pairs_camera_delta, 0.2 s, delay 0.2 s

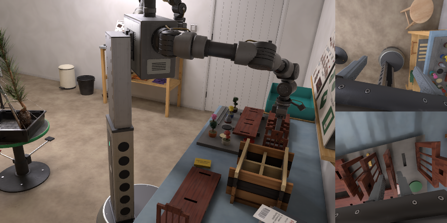R 546 79 1367, -4 91 40, -41 35 -84, 28. L 66 -476 1859, -4 92 40, 77 28 -57, 110. Base. Camera 732, 4 -91 -40

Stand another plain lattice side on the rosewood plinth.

R: position x=+0 y=+4 z=+2 rotation rx=+0.0 ry=+0.1 rz=-0.1 grip=-28 | L: position x=+0 y=+0 z=+0 | base forward=+0 left=+0 turn_left=+0.0
